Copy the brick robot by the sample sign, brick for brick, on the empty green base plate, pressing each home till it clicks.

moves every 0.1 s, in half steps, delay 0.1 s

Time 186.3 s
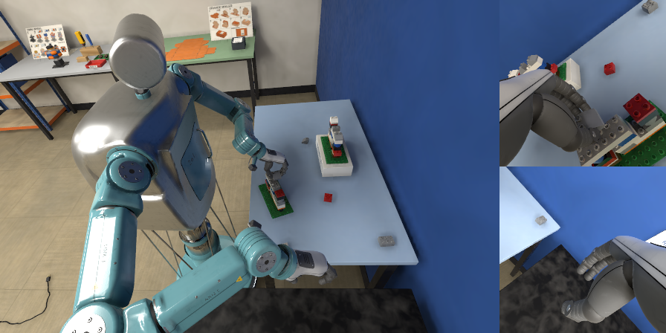C545 R519660311500600500600500509048t515516624i521578625m504578625e431614273 L506696424500600500404500472026t515475624i520434625m503434625e471660489

L490512483
L497504495498500499500
hold
hold
hold
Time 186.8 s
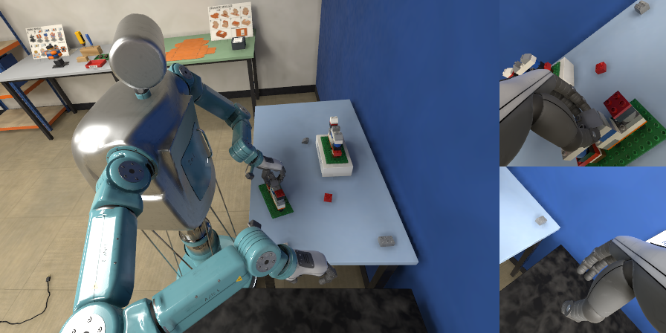C545 R519660311501600500600500509048t515516624i521578625m504578625e431614273 L505698422500600500404500472026t515475624i520434625m503434625e471661487

hold
hold
L498502501
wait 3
L504502499502500501500
L508504500502502501500
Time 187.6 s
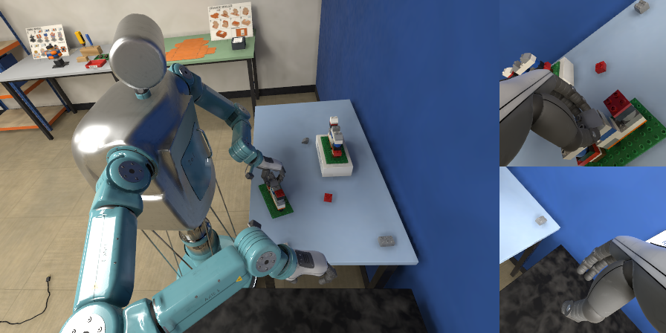C545 R519660311500600500600500509048t515516624i521578625m504578625e431614273 L505698422500600500404500472026t515475624i520434625m503434625e471661487

L508506502t501475492
L505506505
L503506505
L503508503
L502512501
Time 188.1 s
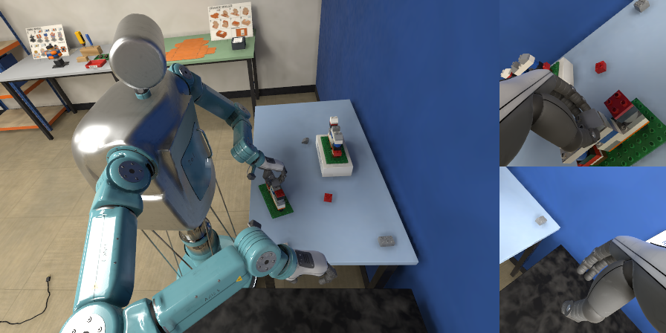C545 R519660311501600500600499509048t515516624i521578625m504578625e431614273 L506700423500600500404500473026t515475624i520434625m503434625e471661488

L500516500
L498518499
L498522499
L498518499
Lt503474492
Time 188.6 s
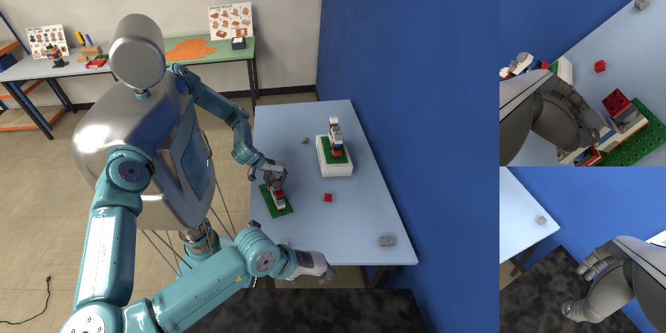C545 R519660311501600500600499509048t515516624i521578625m504578625e431614273 L507701423501600500404501472025t514475624i520435625m503434625e470661488

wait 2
L498508499t501487497i500509498m501504499
L498500499t499500500i500501500m500501500
L498500499t500501500i500499500m500499500
Lt500501500i500499500m500499500
Lt500501500i500498500m500498500
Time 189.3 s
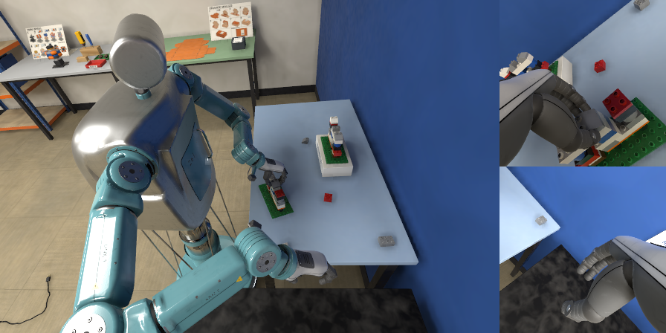C545 R519660311500600500600500509048t515516624i521578625m504578625e431614273 L507701423500600500404500472029t514477624i520433625m503433625e470661488

Lt500502500i500498500m500497500
Lt500505500i500495500m500494500
Lt501503500i501495500
hold
Lt501501500i501497500m501498500
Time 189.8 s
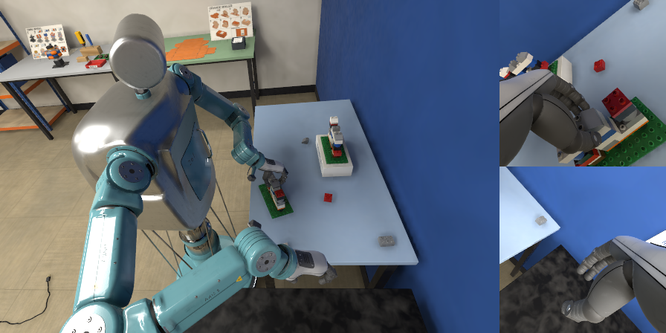C545 R519660311501600500600499509048t515516624i521578625m504578625e431614273 L506701423500600500404500473039t515480624i520427625m503426625e470661488

L500494500t500504500i500495500m501496500
L500486500
L502468501i500497500m500497500e515488500
L503450505
L509440519500494500500
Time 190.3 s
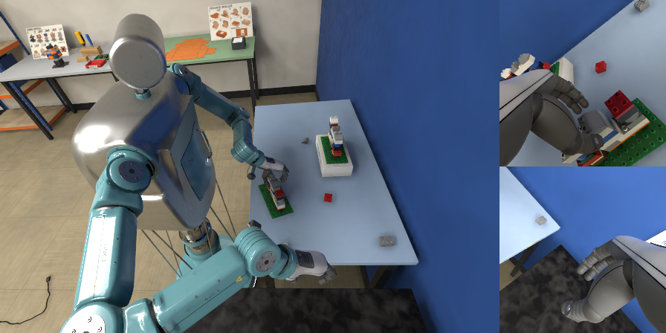C545 R519660311501600500600499509048t515516624i521578625m504578625e431613273 L507695423500600500404500473047t515484624i521422625m504422625e472659488

L520440541500488500500
L533454569502482501500
L544470591502476501500e499472558
L550486605500472500500e490470568
L553494610500472500500
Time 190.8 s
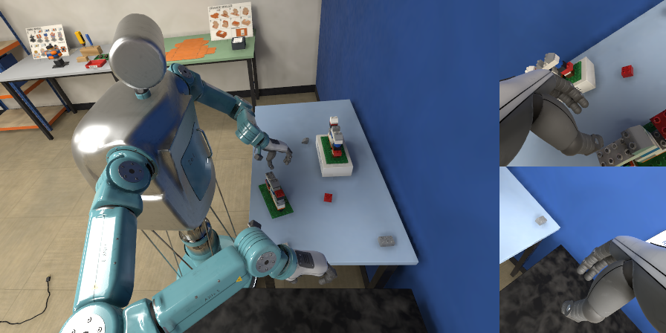C545 R519660311501600500600499509048t515516624i521578625m504578625e431613273 L514685439500600500409500458047t515484624i521422625m504422625e473653499

L552500612500472500500
L553500610500470500500
L553502610500470500500
L553506610502470499500e486472542
L553524610502472499500
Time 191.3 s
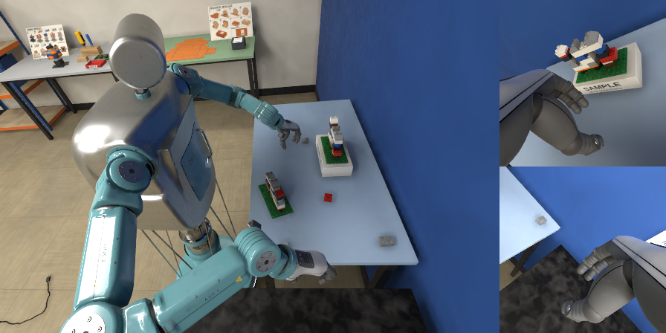C545 R519660311501600500600499509048t515516624i521578625m504578625e431614273 L530685471499600500425500434047t515484624i521422625m504422625e468647513

L553544610501472498500
L551568609500470500500
L551584609500470500500
L552594607501472498500
L552596607501472498500e517510476
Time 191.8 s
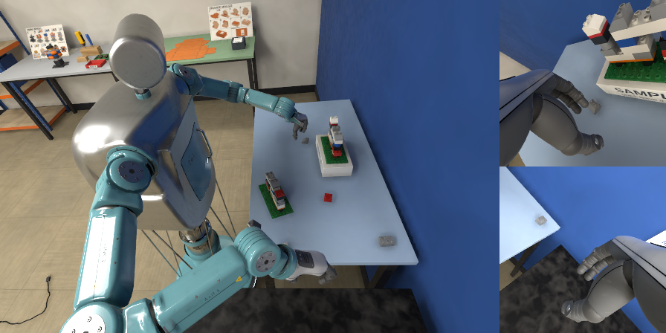C545 R519660311501600500600499509048t515516624i521578625m504578625e431614273 L542700497499600500443499418047t515484624i521422625m504422625e466647514

L546590598501474498500
L540578581501478498500
L525556552502486499500
L514530526
L506512508502498499500
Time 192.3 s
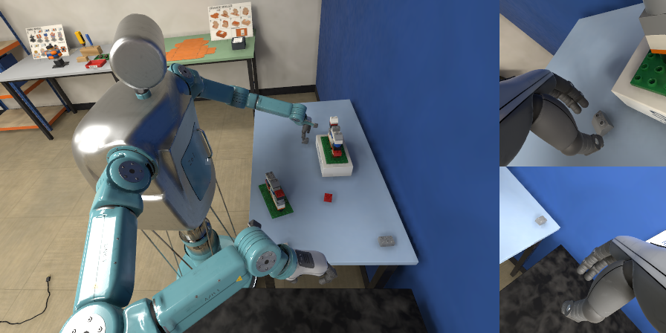C545 R519660311500600500600500509048t515516624i521578625m504578625e431614273 L552719518499600500460499409047t515484624i521422625m504422625e473649505

L502504501501500498500
hold
hold
hold
L500500500
L500502500
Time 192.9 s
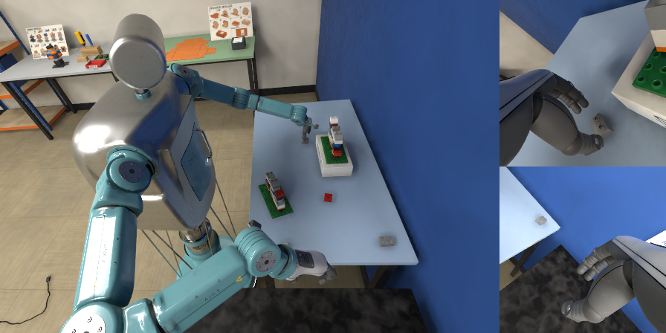C545 R519660311501600500600499509048t515516624i521578625m504578625e431614273 L552720518500600500460500409047t515484624i521422625m504422625e473649505

L502510499
L505520497500498500500
L507528498
L504530499t500498500i500502500m500502500
L501526498t501495500
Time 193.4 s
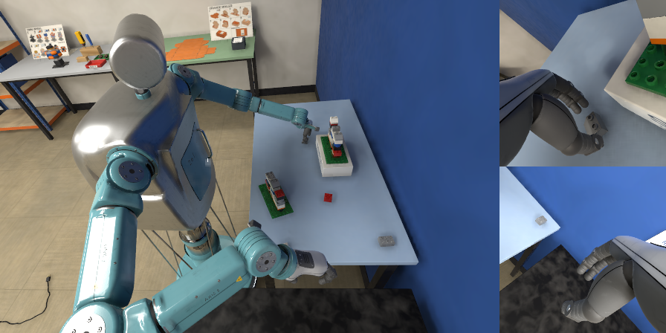C545 R519660311500600500600500509048t515516624i521578625m504578625e431614273 L554725518499600500460500408047t515484624i521422625m504422625e475650500

L498520499t500497500m500502500
Lt500495500i500505500m500505500
L500504500m500505500
Lt500496500i500505500m500505500
Lt500497500i500505500m500505500
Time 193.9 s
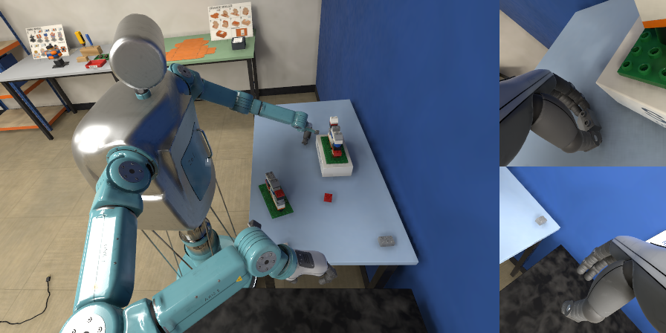C545 R519660311501600500600499509048t515516624i521578625m504578625e431614273 L553728518500600500460500408035t515478624i521428625m504428625e476651499

Lt500497500i500505500m500505500
Lt500497500i500505500m500505500
Lt500499500i500505500m500505500
Lt500495499i500503499m500501499
Lt501485496i500508497m500504498
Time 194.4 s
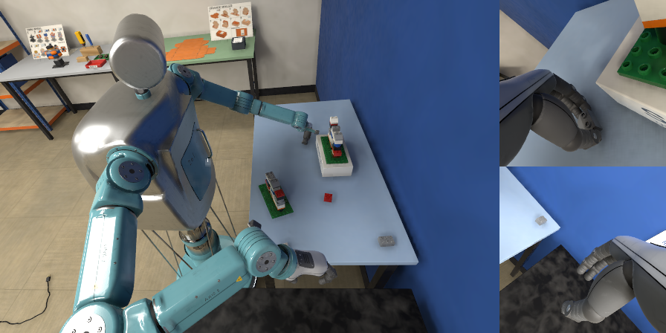C545 R519660311501600500600499509048t515516624i521578625m504578625e431614273 L553728518500600500460500408029t515477624i521434626m504433626e476651499

Lt502475493i500513496m500506497
Lt502474492i499515495m500508497
L500498500i499516495m500509497
L500492500
L500482500
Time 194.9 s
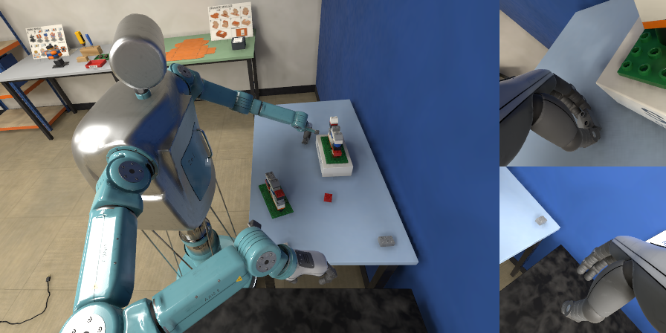C545 R519660311500600500600500509048t515516624i521578625m504578625e431614273 L553727518500600500460500408026t515474624i521433625m504433625e476650499

L497460495500502500500
L490436483500506500500
L474416460500512500500
L458408433500520500500e457480565
L444406410500528500500
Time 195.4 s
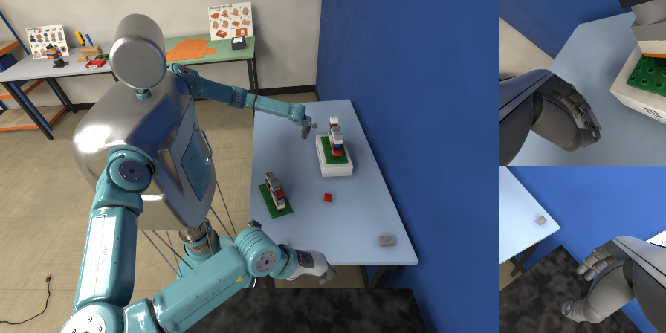C545 R519660311501600500600499509048t515516624i521578625m504578625e431614273 L549710510501600501453501412026t515474624i521434625m504433625e468648512

L435406395498532501500
L432408390497532503500
L432412390499532504500
L432430390499534502500e503492503
L431452390499534502500e508502492
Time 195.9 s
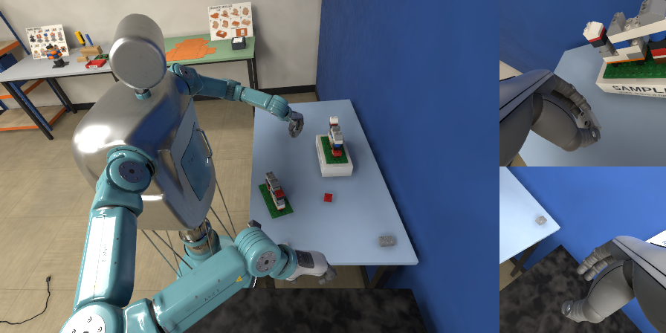C545 R519660311500600500600500509048t515516624i521578625m504578625e431614273 L529686480501600500427501432026t515474624i521434625m504433625e463644519

L431482390499532502500e510516478
L432506390499534502500
L434524391499534502500
L434534391499532502500
L434538393499532502500
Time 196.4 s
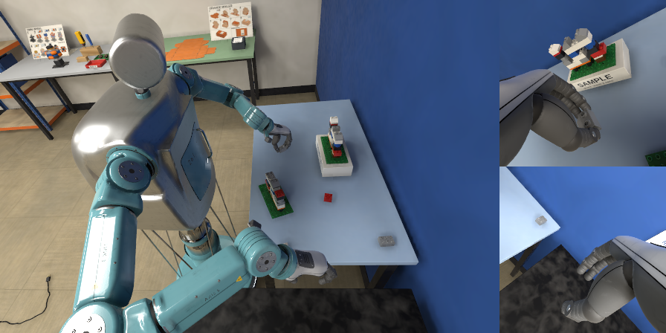C545 R519660311500600500600500509048t515516624i521578625m504578625e431614273 L513689454500600501412501453026t515474624i521434625m504433625e465652510

L439538398499530502500e504538449
L451536420499524502500e503528459
L465532445498516499500
L481524472498510499500
L492512490
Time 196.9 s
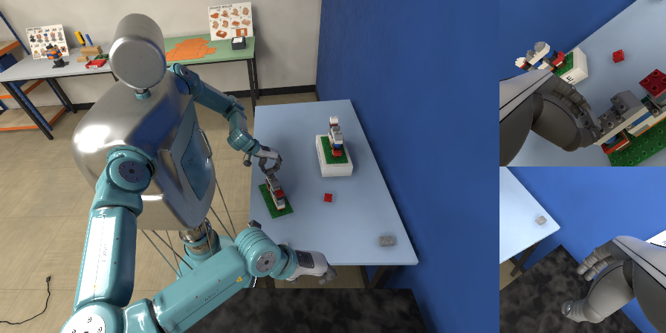C545 R519660311500600500600500509048t515516624i521578625m504578625e431614273 L502697436500600500404501471026t515474624i521434625m504433625e464659500

hold
L500502500
hold
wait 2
L501502502501502502500
L501504502
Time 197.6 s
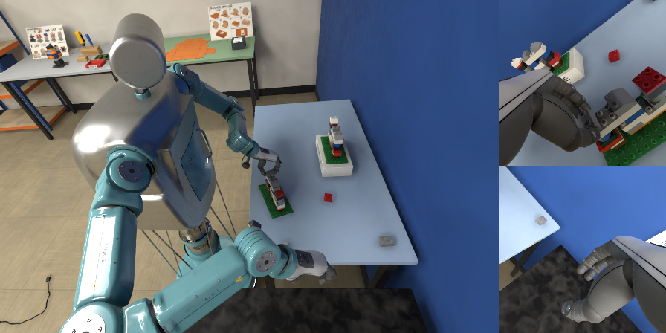C545 R519660311501600500600500509048t515516624i521578625m504578625e431613273 L502698436500600500404500472026t515474624i521434625m504433625e464659500

L503506505502502501500
L503508505
L503508505
L503508503
L501510502
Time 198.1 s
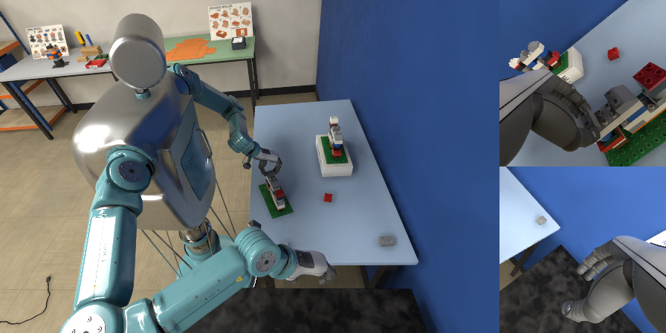C545 R519660311501600500600500509048t515516624i521578625m504578625e431613273 L502700437499600501404500473026t515474624i521434625m504433625e464659501

L500516500
L498520499
L498522499
hold
L498518499
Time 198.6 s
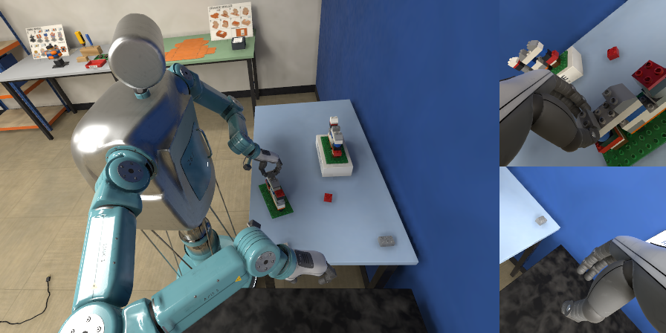C545 R519660311501600500600499509048t515516624i521578625m504578625e431613273 L502701437500600501404500472025t514475624i521434625m504434625e463659501

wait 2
R501500502500496500500 L498508501t502487497i500508498m500504499
R500498506500490500500 L498502501t501500500i500500501m500501500
R500494516500474500500 L498500499t500501500i500499500m500499500
R495490526500456500500 L498500499
R493488533499442502500 L498494499t499500500
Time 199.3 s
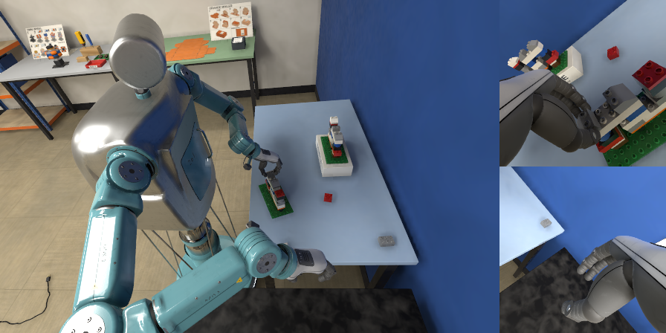C545 R519659313501600500597499523048t515516624i521578625m504578625e432613273 L502701437500600501404500473029t515477624i521432625m504432625e463660501

R494488538499434502500 L500484500t499501500i500499500m500499500
R495488542500430500500 L502458501t500507500i500492500m500492500
R493488542502430501500e537512510 L507434506500502500500t500510500i500489500m500490500e526480503
R491486541502430501500 L525416523500506500500t501508500i500492500e532462521
R493486542500428500500 L545408549500508500500t501503500i500496500e525446544
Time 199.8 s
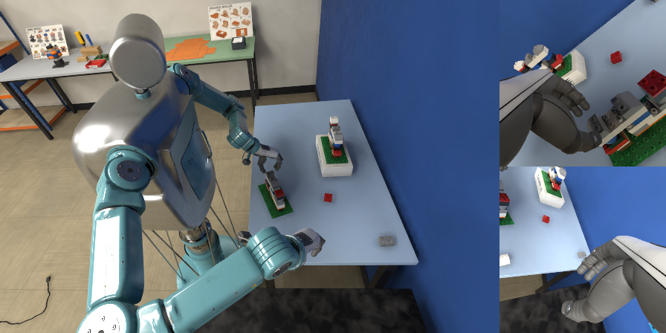C545 R517656323500600500567500574048t515516624i521578625m504578625e440617275 L503691438500600501403500474045t514484624i521424625m504424625e468655503

R493488542500428500500 L567406581499514502500e510424577
R493490542500430500500 L583408606499520502500
R493494542500430500500 L585406614500524500500
R493504542499430502500 L575406612500526500500
R493528542498430501500 L559418603498526499500
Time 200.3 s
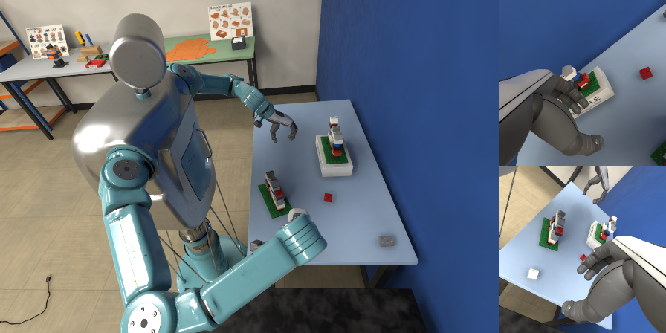C545 R515653335500600501509499600048t515516624i521578625m504578625e455622283 L522666462499600501401499490048t515485624i521422625m504422625e465633525

R493556540498430499500 L546438596498524499500
R493578542500430500500 L530472587500524500500
R493590542500430500500 L516500579500524500500
R493594542500430500500 L501518565500522500500
R491594539500430500500 L493522550499520498500
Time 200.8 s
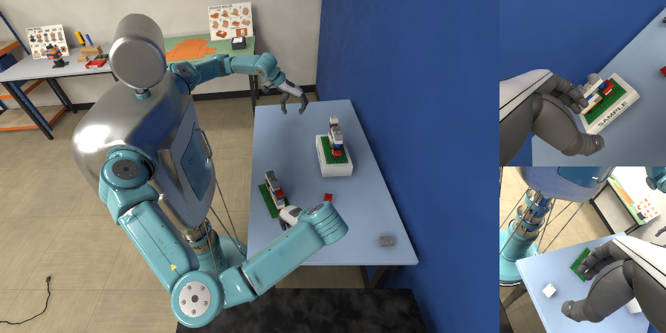C545 R513671345500600500448500585048t515516624i521578625m504578625e468632297 L531657485499600501401499512048t515485624i521422625m504422625e452620536

R491594541500430500500 L492516531499512498500
R493594542498430499500 L493508517500506500500
R493594542499430498500e539514571
R493594542501430498500e536508572
R493594540501430498500e530514579 L500502500
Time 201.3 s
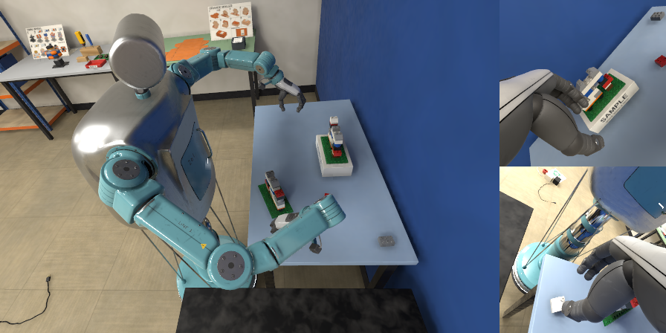C545 R511696356499600500407499537048t515516624i521578625m504578625e479638316 L530660491500600500402500521048t515485624i521422625m504422625e447616538

R493594540500432500500
R494586536500438500500
R494576531501446498500
R496552522501464498500
R497528512501482498500
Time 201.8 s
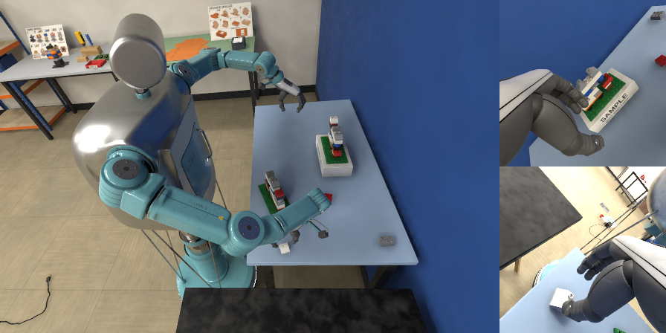C545 R509718365499600500402499483048t515516624i521578625m504578625e482644337 L530660491499600500402499520048t515485624i521422625m504422625e447616538

R499512504501494498500
R500504500
hold
hold
hold
R500510500500498500500
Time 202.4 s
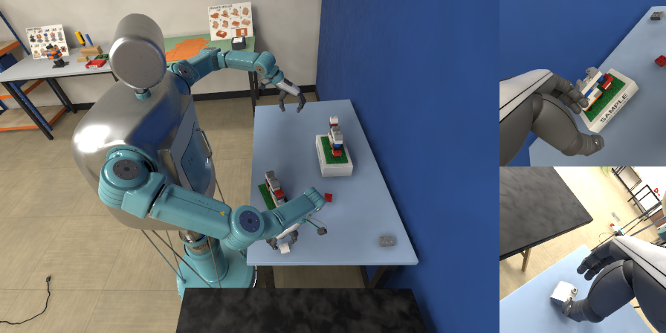C545 R509720366500600500402500478048t515516624i521578625m504578625e482644338 L530660491500600500402499520048t515485624i521422625m504422625e447616538

R498522501
R497530503
R499532502t500501500i500498500m500498500
R500528500t500504500m500499500
R500520500t500503500m500498500
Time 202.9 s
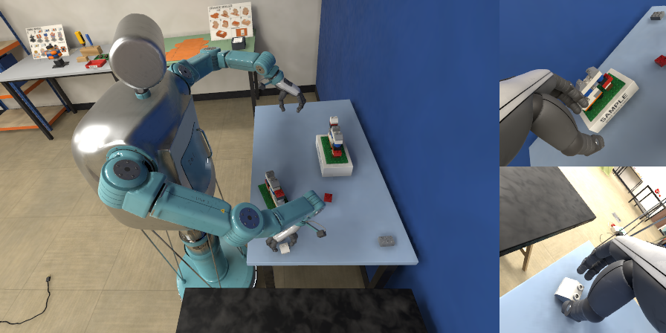C545 R509727366500600500403500477046t515516624i521577625m504578625e481647343 L530660491500600500402499520048t515485624i521422625m504422625e447616538

R500510500t500504500i500496500m500496500
Rt500504500i500496500
Ri500496500m500496500
R500500500t500503500i500496500m500496500
Rt500503500i500496500m500496500
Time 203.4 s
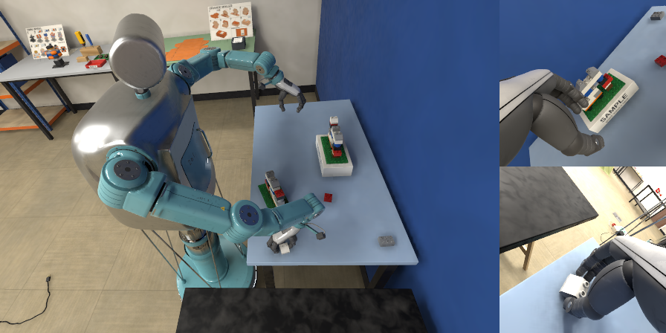C545 R509729366500600500403500477036t516522624i521572625m504573625e481647344 L530660491500600500402499520048t515485624i521422625m504422625e447616538

Ri500496500m500496500
Rt500503500i500496500m500496500
Rt499503500i500496500m500496500
Rt499498500i500501500m500496500
Rt500505499i500497499m500499499
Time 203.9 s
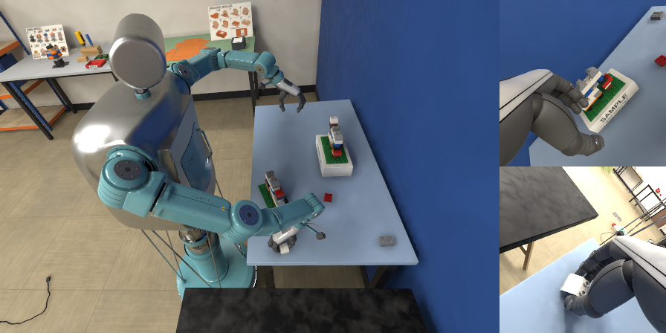C545 R509729366500600500403500477029t515523624i521568625m504567625e481647344 L530660491500600500402499520048t515485624i521422625m504422625e447616538

Rt501515497i500491498m501497499
Rt502525493i500485496m501494498
Rt502525492i499485495m501492497
Rt502525492i499483495m500490497
R500494500
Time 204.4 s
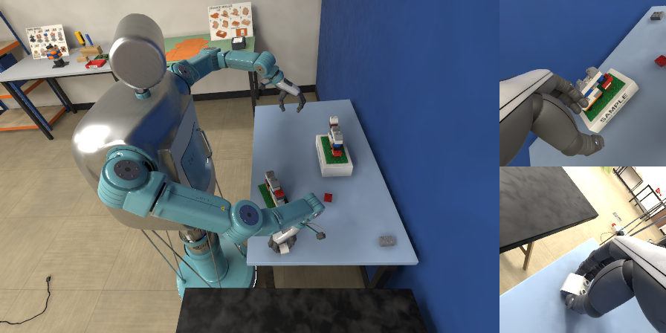C545 R509729366500600500403500477026t515526624i521567625m504567625e481647344 L530660491500600500402499520048t515485624i521422625m504422625e447616538

R499482502500502500500t503524492
R500458506500512500500t503525492
R501434513500526500500
R501416521500542500500e508476446
R498410529500556500500
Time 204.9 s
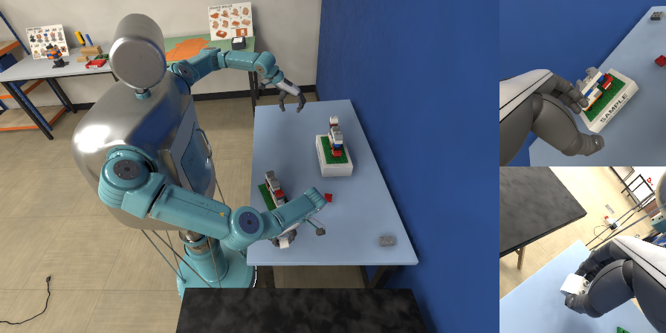C545 R509716369501600500400501495026t516526624i521566625m504567625e482644335 L530660491500600500402499520048t515485624i521422625m504422625e447616538

R499406533500566500500
R499408535501570502500
R499418535501570502500
R499434535501570502500
R499460535502570501500
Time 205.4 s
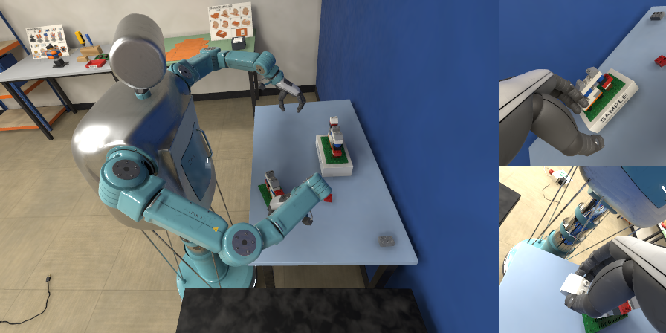C545 R509692379500600500419500558026t516526624i521566625m504567625e480641322 L530660491500600500402499520048t515485624i521422625m504422625e447616538

R499482535500570500500e478508465
R499494535500570500500
R501498535502570501500
R501500535502570501500
R499502535502568501500
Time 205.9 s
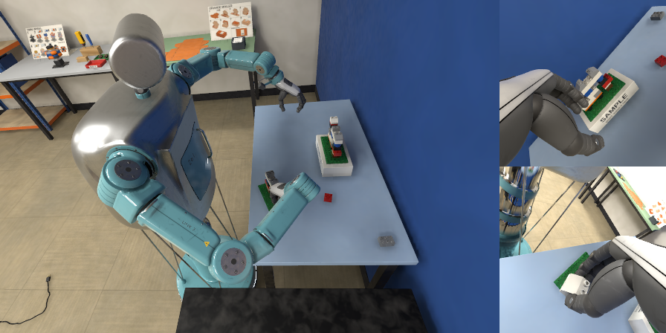C545 R509691387500600499463501593026t516526624i521566625m504567625e473645314 L530660491500600500402499520048t515485624i521422625m504422625e447616538

R499500535502568501500
R499500535500570500500
R499500535500570500500
R499502535500570500500
R499500535502570499500
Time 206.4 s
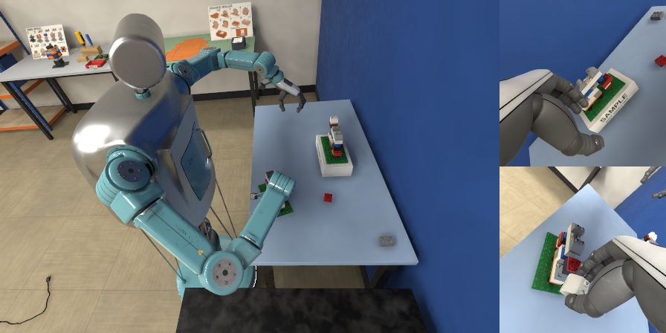C545 R509691396500600499525501597026t516526624i521566625m504567625e468650312 L530660491500600500402499520048t515485624i521422625m504422625e447616538

R498500537502570499500
R498500537500570500500
R499500535500570500500
R501500535501570498500
R499502533499568498500
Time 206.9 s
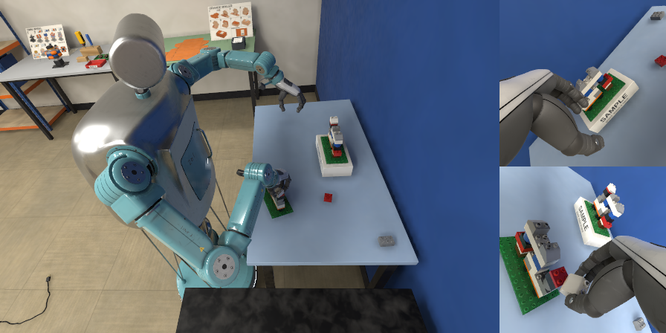C545 R508691406500600501577500564026t516526624i521566625m504567625e463660324 L530660491500600500402499520048t515485624i521422625m504422625e447616538

R498510531498562499500
R499520527500552500500
R499526518500534500500
R500526508498518499500
R499516502498508499500
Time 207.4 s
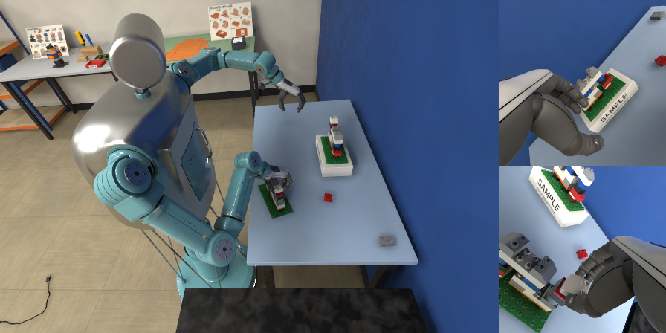C545 R508696411500600500596500529026t516526624i521566625m504567625e460667338 L530660491500600500402499520048t515485624i521422625m504422625e447616538

hold
hold
R501502502501496498500
R503506503502494499500
R506510500
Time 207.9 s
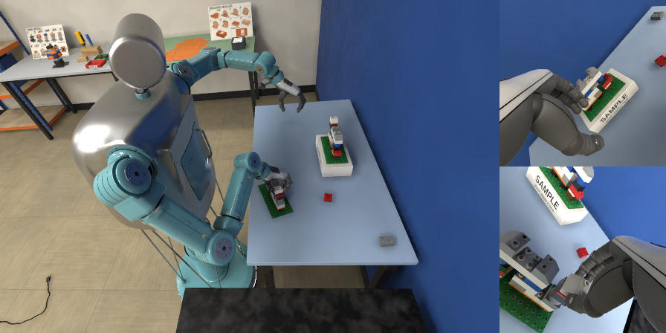C545 R508697412501600501595499530026t516526624i521566625m504567625e459667338 L530660491500600500402499520048t515485624i521422625m504422625e447616538

R507510498
R507510498
R507508498
R502512499
R498516499
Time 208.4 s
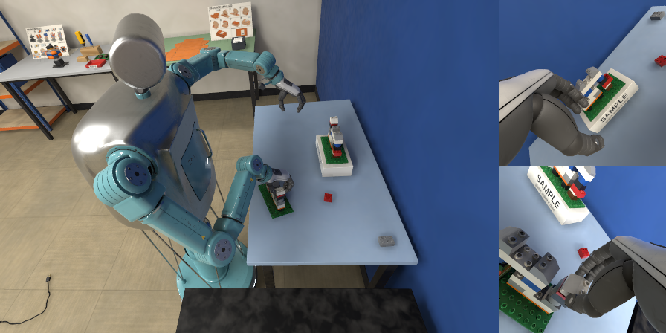C545 R510699412501600501595499530026t516526624i521566625m504567625e459667337 L530660491500600500402499520048t515485624i521422625m504422625e447616538

R498522499e500502494
R498524499
R498520499
hold
hold
R498510499t501513497i500492498m500496499
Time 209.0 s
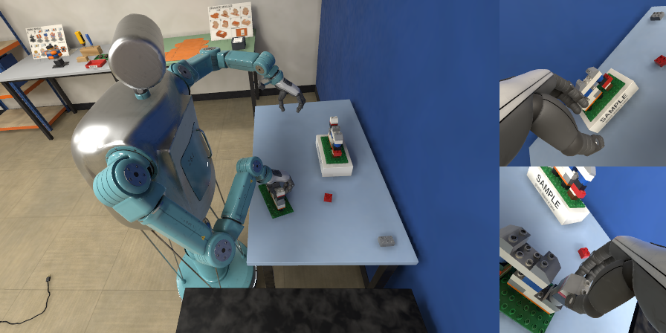C545 R510700412502600502595498530026t515525624i521566625m504566625e459667336 L529660491500600500402500520048t515485624i521422625m504422625e447616538

R498502499t501500500i500500501m500500501
R498502499t500499500i500501500m500501500
R498502499500498500500t500499500i500501500m500501500
Rt500499500i500502499m500502499
Rt500498500i500502500m500503500
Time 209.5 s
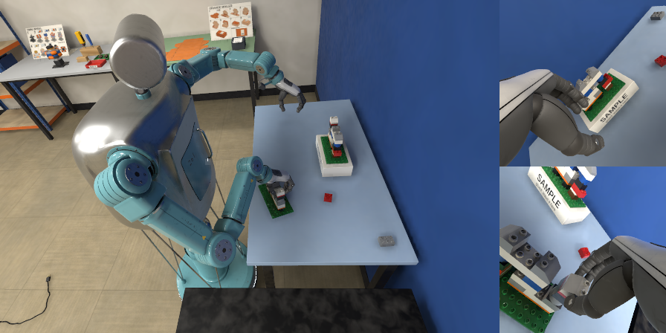C545 R510700411501600501595499531030t516523624i521569625m504569625e459667336 L530660491500600500402499520048t515485624i521422625m504422625e447616538

Rt500495500i500506500m500506500
Rt500497500
Ri500503500m500503500
Rt500499500i500502500m500502500
R502492494500502500500t500493500i500507500m500507500
R503482482t500489500i500510500m500510500
